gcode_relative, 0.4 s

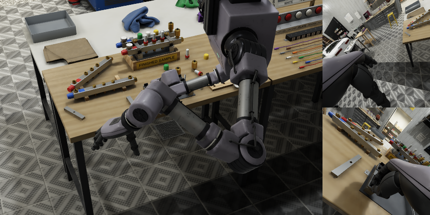R 255 -381 51, 3 -9 -100, 33 -94 10, 0, tips 15 39 124, 21 54 125, 5 54 124, -12 42 56, -28 40 51. L 480 400 458, 0 0 -100, -82 57 0, 96, tips 15 12 123, 26 -105 124, 5 -106 125, -16 -106 122, -40 -102 103. Base. Camera 499 1349 1335, -12 -78 -61, -99 16 -1

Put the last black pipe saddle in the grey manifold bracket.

T1 G91 G1 X-1.4 Y0.3 Z-0.5 A0.0 B0.0 C0.0 S2.5
T1 M100 (thumb) -2.0 -16.8 6.0
T1 M100 (index) 1.0 9.8 3.6
T1 M100 (middle) 0.0 8.4 3.7
T1 M100 (ring) -0.3 0.0 -0.5
